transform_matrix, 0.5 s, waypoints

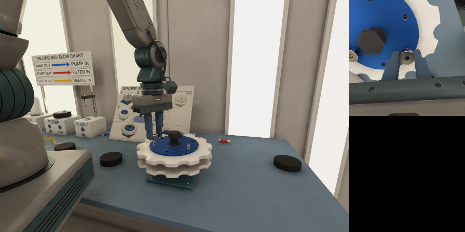R 223 -292 1004, 1 1 -100, -65 76 0, 24. Base. Camera -269 -328 1172, 97 -5 -23, -6 -100 -2
matrix: -0.761 -0.649 0.006 0.223 -0.649 0.761 0.008 -0.292 -0.009 0.002 -1.000 1.004; gripper: 0.024
base: 0.000 0.000 0.000

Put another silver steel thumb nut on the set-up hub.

matrix: -0.760 -0.650 0.006 0.224 -0.650 0.760 0.008 -0.291 -0.009 0.002 -1.000 0.991; gripper: 0.000
